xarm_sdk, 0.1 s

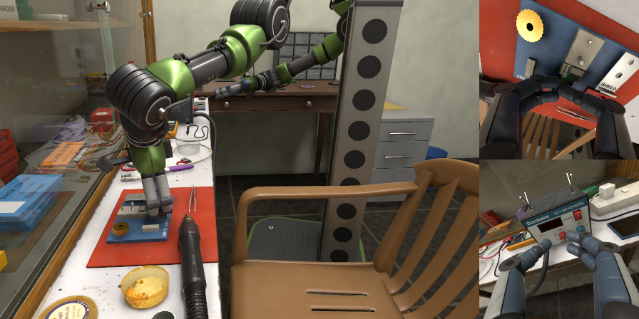R 379 -97 102, 92 30 -26, 24 -94 -25, 22, tips 0 -20 146, 12 19 146, -12 19 146. L 285 637 20, -11 2 -99, 57 -82 -8, 0, tips 0 8 128, 12 -8 131, -12 -6 130. Base. Camera 23 1133 348, 20 -90 -38, -98 -22 2
right.set_servo_cartesian([379.2, -97.4, 101.9, -136.6, -69.0, -27.1])
right.set_gripper_position(148)
right.move_thumb(0.0, -20.0, 145.6)
right.move_index(11.5, 19.3, 146.4)
right.move_middle(-11.5, 18.8, 146.4)
left.set_servo_cartesian([284.8, 637.3, 20.1, -175.5, 4.7, 35.3])
left.set_gripper_position(0)
left.move_thumb(0.0, 7.7, 128.4)
left.move_index(11.5, -7.5, 130.9)
left.move_middle(-11.5, -6.5, 129.7)
base.move(0.0, 0.0, 0.0)

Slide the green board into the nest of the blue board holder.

right.set_servo_cartesian([379.3, -97.5, 101.9, -136.6, -69.0, -27.1])
right.set_gripper_position(151)
right.move_thumb(0.0, -20.1, 145.4)
right.move_index(11.5, 19.1, 146.3)
right.move_middle(-11.5, 18.6, 146.3)
left.set_servo_cartesian([284.8, 637.2, 19.9, -175.5, 4.7, 35.3])
left.set_gripper_position(28)
left.move_thumb(0.0, 11.1, 128.7)
left.move_index(11.5, -11.0, 130.0)
left.move_middle(-11.5, -9.7, 129.7)
